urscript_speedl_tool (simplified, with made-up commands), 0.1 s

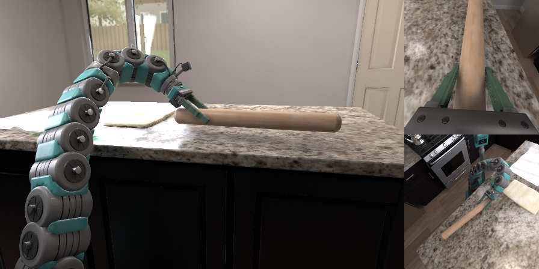R 18 180 833, 75 59 -29, -36 0 -93, 52. Camera 1150, 0 27 96, 100 1 0

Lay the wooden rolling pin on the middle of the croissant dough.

speedl(in_tool([0.021, -0.001, -0.083, 0.31, -0.02, -0.18]), a=5)
rq_move(120)
